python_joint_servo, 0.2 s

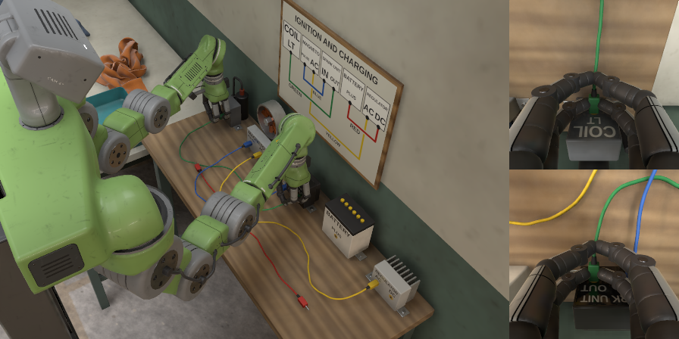R joints -27 31 36 33 136 126 70, 583 56 45, -1 0 -100, -3 100 0, 0, tips 19 -2 147, 18 7 148, -18 11 145, -18 -12 146. L joints 29 29 44 24 141 118 20, 580 471 44, 3 0 -100, 2 100 0, 0, tips 18 4 145, 18 -6 146, -18 -11 146, -18 12 146. Torso joints 746. Base. Camera -31 -736 1189, 37 59 -72, 85 -53 0
right.servo_j([-0.463, 0.542, 0.635, 0.578, 2.372, 2.198, 1.228])
right.gripper.move(0.000)
right.move_thumb(0.019, -0.002, 0.147)
right.move_index(0.018, 0.007, 0.148)
right.move_middle(-0.018, 0.011, 0.145)
right.move_ring(-0.018, -0.012, 0.146)
left.servo_j([0.504, 0.514, 0.769, 0.419, 2.455, 2.064, 0.348])
left.gripper.move(0.000)
left.move_thumb(0.018, 0.004, 0.145)
left.move_index(0.018, -0.006, 0.146)
left.move_middle(-0.018, -0.011, 0.146)
left.move_ring(-0.018, 0.012, 0.146)
torso.move(0.746)
base.move(0.000, 0.000, 0.000)

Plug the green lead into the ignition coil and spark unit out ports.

right.servo_j([-0.462, 0.547, 0.630, 0.577, 2.374, 2.192, 1.230])
right.move_thumb(0.019, -0.005, 0.143)
right.move_index(0.018, 0.002, 0.141)
right.move_middle(-0.018, 0.005, 0.141)
right.move_ring(-0.018, -0.005, 0.141)
left.servo_j([0.502, 0.524, 0.761, 0.415, 2.457, 2.062, 0.351])
left.move_thumb(0.018, 0.008, 0.142)
left.move_index(0.018, -0.004, 0.140)
left.move_middle(-0.018, -0.004, 0.141)
left.move_ring(-0.018, 0.005, 0.141)
